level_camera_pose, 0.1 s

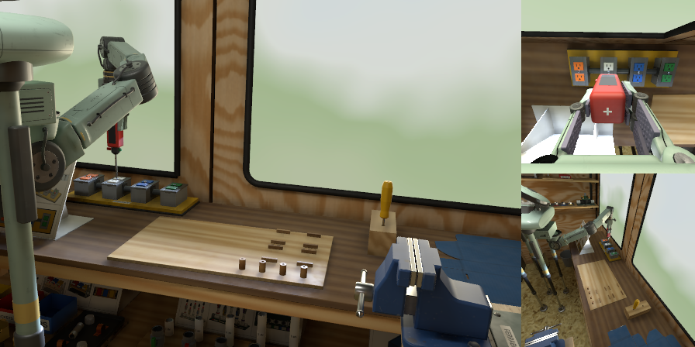R -471 261 1639, -1 100 2, 97 1 -23, 41. Base. Camera 529, 1 24 97, 100 -4 0
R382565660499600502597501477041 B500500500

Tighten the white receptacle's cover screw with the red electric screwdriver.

R382567660499600501597501477030
